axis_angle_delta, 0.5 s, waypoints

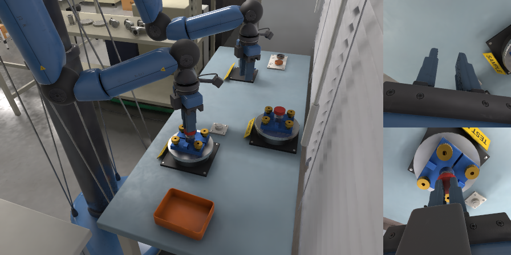R 386 -53 120, 1 -1 -100, -74 67 -1, 12. L 476 287 130, 1 0 -100, 64 -77 1, 31. Base. Camera 654 -668 643, -31 72 -62, 93 36 -4

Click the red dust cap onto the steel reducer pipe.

right position: -1.2 -0.2 2.4; rotation: 0.01 0.03 1.00 21.3; gripper: 5.2
left position: 0.3 0.0 -0.1; rotation: -0.15 0.99 -0.01 0.2
base: 0.0 0.0 0.0
